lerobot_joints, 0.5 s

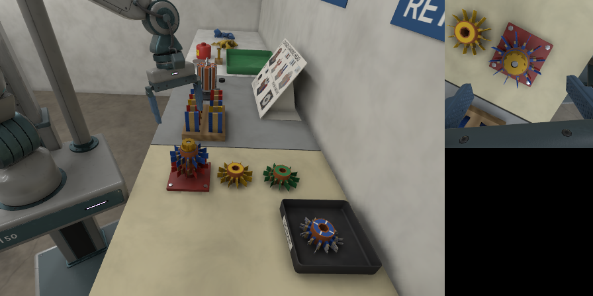R joints -36 5 44 114 -15 58 89, 181 396 235, 17 6 -98, -2 -100 -7, 110. Torso joints 479. Base. Camera 717 172 551, -66 45 -60, 54 84 4
{"j1.pos": -36.1, "j2.pos": 5.4, "j3.pos": 44.0, "j4.pos": 114.0, "j5.pos": -14.9, "j6.pos": 57.6, "j7.pos": 88.8, "grip.pos": 100, "t1.pos": 478.9, "forward.pos": 0.0, "left.pos": 0.0, "turn_left.pos": 0.0}

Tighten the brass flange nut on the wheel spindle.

{"j1.pos": -36.7, "j2.pos": -2.3, "j3.pos": 45.7, "j4.pos": 115.7, "j5.pos": -17.7, "j6.pos": 58.3, "j7.pos": 70.5, "grip.pos": 100, "t1.pos": 478.9, "forward.pos": 0.0, "left.pos": 0.1, "turn_left.pos": 0.0}
